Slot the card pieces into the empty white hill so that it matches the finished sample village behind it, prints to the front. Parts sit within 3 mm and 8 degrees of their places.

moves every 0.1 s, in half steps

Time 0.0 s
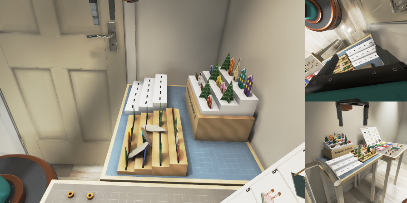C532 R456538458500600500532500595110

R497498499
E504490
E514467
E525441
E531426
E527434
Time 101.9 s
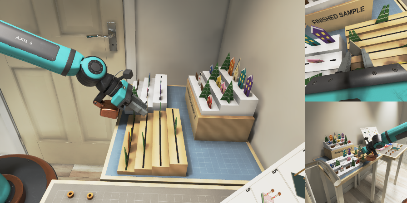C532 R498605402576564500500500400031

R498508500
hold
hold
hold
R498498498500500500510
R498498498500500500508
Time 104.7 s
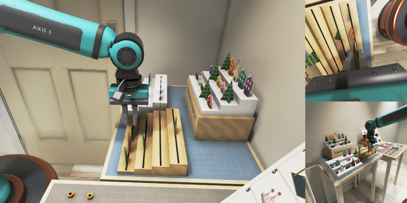C532 R486600376500600499400500500016

hold
R498502498502502500500
hold
R498498500
hold
R498508500
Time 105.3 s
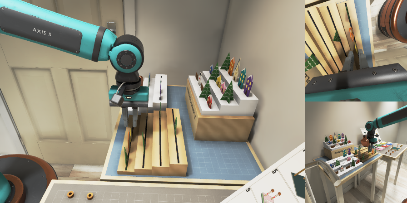C532 R486601376500600500400500502016

R498528500
R498544500
R498546500
R498534500
R496518498
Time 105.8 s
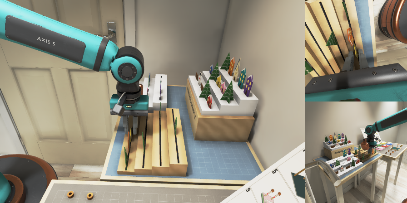C532 R486609376500600500400500502016

hold
hold
hold
R498498500500500500484
hold
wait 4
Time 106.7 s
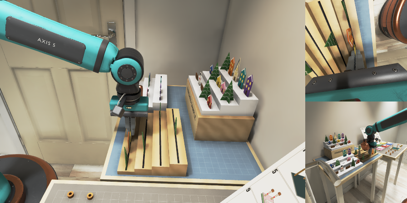C532 R486610376500600500400500502001

hold
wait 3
R498470500
R500444504
R503422530
R509422562
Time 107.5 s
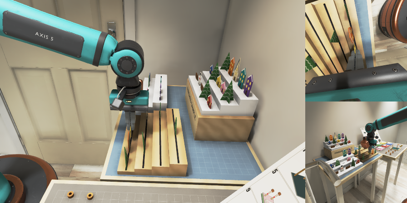C532 R486603377500600500400500502001

R516436604
R523450634500502500500
R523462652
R526468659500504500500
R524470659
